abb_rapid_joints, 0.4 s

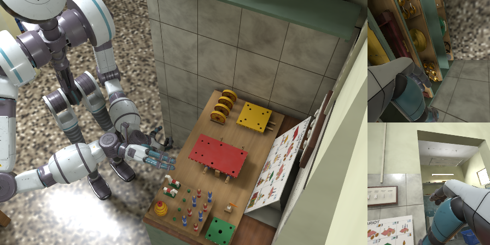R joints 60 38 -79 120 -41 -54 128, 656 82 1143, 64 67 -37, 65 -22 72, 119, tips 21 -14 152, 30 130 154, 6 130 154. L joints -4 2 -17 106 133 99 156, 332 275 712, -44 83 -34, -71 -9 70, 56, tips 22 -19 153, 30 -96 155, 6 -96 154. Torso joints 558. Base. Camera 1306 -312 2585, -43 32 -84, 63 77 -3
T_ROB_R: MoveAbsJ [60.1,38.4,-78.5,120.3,-40.8,-53.9,128.3], vmax, fine, tool0;
T_ROB_R: g_MoveTo 119.0;
T_ROB_R: Set_thumb [21.4,-13.6,151.9];
T_ROB_R: Set_index [29.9,129.7,153.6];
T_ROB_R: Set_middle [5.8,130.4,154.5];
T_ROB_L: MoveAbsJ [-4.2,2.4,-16.7,106.2,132.5,99.4,156.4], vmax, fine, tool0;
T_ROB_L: g_MoveTo 56.3;
T_ROB_L: Set_thumb [21.5,-19.3,153.4];
T_ROB_L: Set_index [29.6,-95.7,154.9];
T_ROB_L: Set_middle [6.2,-96.3,154.5];
Set_torso [558.4];
Set_base [0.0,0.0,0.0];

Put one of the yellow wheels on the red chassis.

T_ROB_R: MoveAbsJ [58.5,38.5,-78.6,120.8,-39.2,-57.6,135.0], vmax, fine, tool0;
T_ROB_R: Set_thumb [21.2,-13.5,151.9];
T_ROB_R: Set_index [30.0,129.5,153.6];
T_ROB_R: Set_middle [5.7,130.2,154.5];
T_ROB_L: Set_thumb [21.6,-19.5,153.4];
T_ROB_L: Set_index [29.6,-95.8,154.8];
T_ROB_L: Set_middle [6.2,-96.4,154.5];
Set_base [0.2,0.0,0.0];
